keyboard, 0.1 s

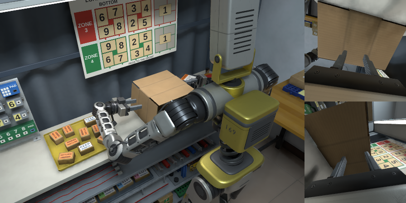R 176 775 1210, -91 -11 -41, 10 -99 6, 56. L -105 763 1037, 83 23 51, -52 0 85, 50. Base. Camera 890, -2 59 81, 100 3 0

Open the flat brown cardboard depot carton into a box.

-
